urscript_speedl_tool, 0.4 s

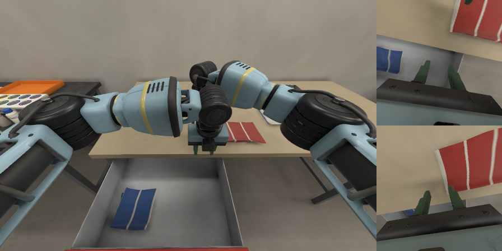R 48 365 400, -1 100 -8, 100 1 1, 44. L 54 366 261, -1 99 12, 100 1 0, 44. Base. Head 0 43. Camera 1289, 0 68 73, 100 0 0

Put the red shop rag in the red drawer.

speedl(in_tool([0.000, 0.000, 0.000, 0.00, 0.00, 0.00]), a=5) # right
rq_move(154) # right
speedl(in_tool([0.000, 0.000, 0.000, 0.00, 0.00, 0.00]), a=5) # left
rq_move(152) # left
set_base([0.088, -0.156, -0.001])
set_head([0.00, 0.00])
